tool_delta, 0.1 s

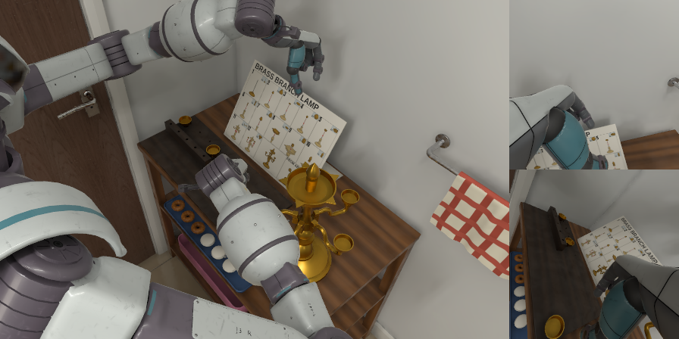R -39 948 767, 19 98 2, 13 -5 99, 37, tips 21 18 153, 22 98 155, 8 54 93. L 137 672 921, 20 97 -16, -64 1 -77, 35, tips 21 -20 153, 22 -96 155, 9 -54 92. Base. Camera 1117, 0 74 67, 100 0 0

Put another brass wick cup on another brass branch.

R523488545497495489502t500498500i499501500m500500499 L500500500500500500501t500500500i500500500m500500499
